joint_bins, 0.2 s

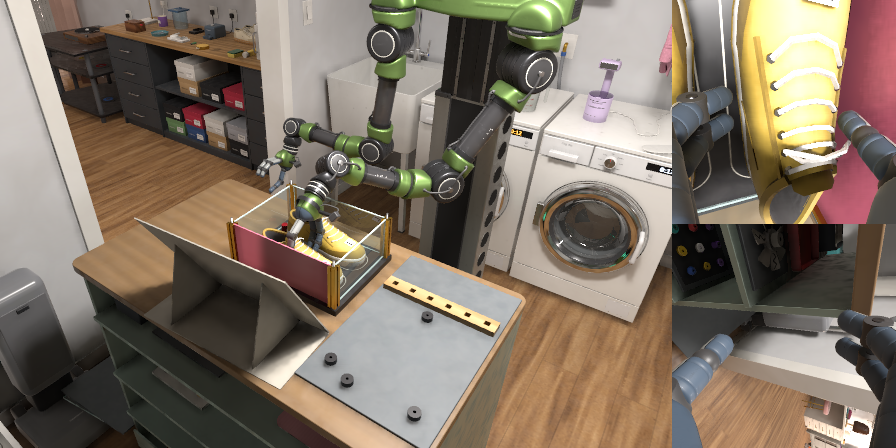R joints 79 -1 98 23 -93 -77, 319 -591 804, 89 0 -45, 45 -2 89, 80, tips 0 -49 146, 12 48 147, -12 48 147. L joints -33 28 85 -38 -64 -139, 680 -57 940, 35 4 -93, 93 11 35, 82, tips 0 52 146, 12 -47 147, -12 -47 147. Torso joints 598. Base. Camera 1461 721 1748, -64 -54 -55, -65 76 0

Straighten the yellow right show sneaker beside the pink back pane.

128 128 128 128 128 128 162 128 128 128 128 128 128 128 128 128 132 134 122 142 124 119 160 128 128 128 128 128 128 128 128 128 128 128 128 128
